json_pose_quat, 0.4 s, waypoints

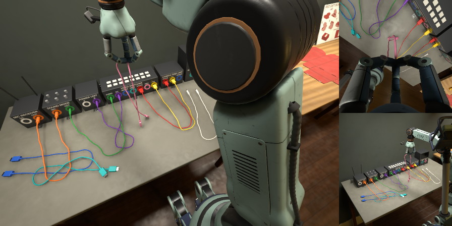R 481 140 336, 1 0 -100, 25 -97 0, 0, tips 0 -8 134, 7 4 134, -7 5 134. Base. Camera 49 180 589, 56 -25 -79, -41 -91 0
{"arm": {"position": [0.481, 0.140, 0.336], "rotation": [0.001, 0.992, 0.128, 0.007], "gripper": 0.000, "thumb": [0.000, -0.008, 0.134], "index": [0.007, 0.004, 0.134], "middle": [-0.007, 0.005, 0.134]}, "base": [0.000, 0.000, 0.000]}

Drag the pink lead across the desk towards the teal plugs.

{"arm": {"position": [0.449, 0.263, 0.231], "rotation": [-0.001, 0.992, 0.128, 0.004], "thumb": [0.000, 0.000, 0.129], "index": [-0.002, -0.001, 0.127], "middle": [0.002, -0.002, 0.126]}}
